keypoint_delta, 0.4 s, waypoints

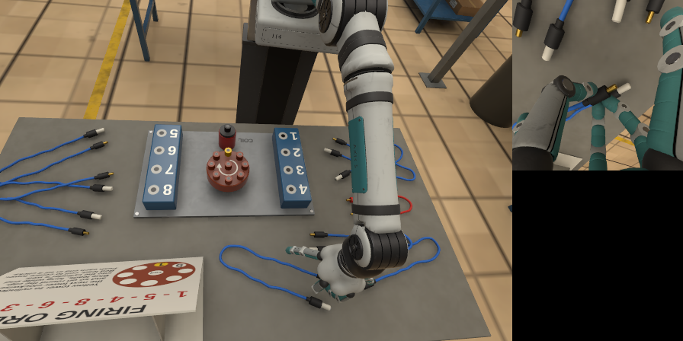R 245 671 140, 0 100 -1, -33 -1 -94, 12, tips 0 -14 145, 100 -33 139, 7 12 145, -7 12 145, -100 -33 139. Base. Camera 1537, 10 84 54, 99 -12 0

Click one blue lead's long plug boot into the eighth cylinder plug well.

R500495500495501491503501512t500525482i490503505m490481486r511481486l510503505 B500500500
